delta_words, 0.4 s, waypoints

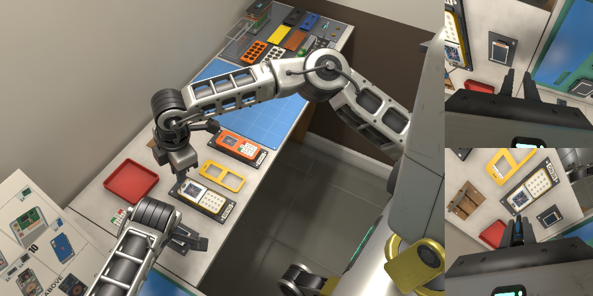R -82 647 425, 0 100 0, 56 0 -83, 16. L -117 698 272, -11 98 18, -47 11 -88, 20. Base. Camera 759, 2 79 61, 100 -3 0

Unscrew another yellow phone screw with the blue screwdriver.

R left 1 down 3 near 1 close 16 L right 0 B500500500
